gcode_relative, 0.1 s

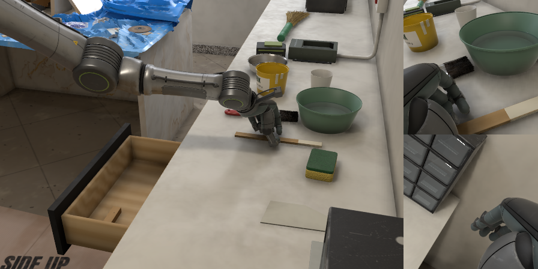R 687 -496 1124, 0 0 -100, 100 0 0, 114, tips 18 -13 147, 25 124 148, 5 125 149, -15 125 145, -33 123 122. L 779 650 883, 41 1 -91, 0 -100 -1, 18, tips 21 -30 128, 20 -82 130, 8 -52 88, -12 -48 78, -26 -46 70. Camera 879 -454 1526, -24 83 -50, 96 27 -1

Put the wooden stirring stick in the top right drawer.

T2 G91 G1 X0.4 Y0.2 Z-1.4 A0.0 B0.0 C0.0 S18.5
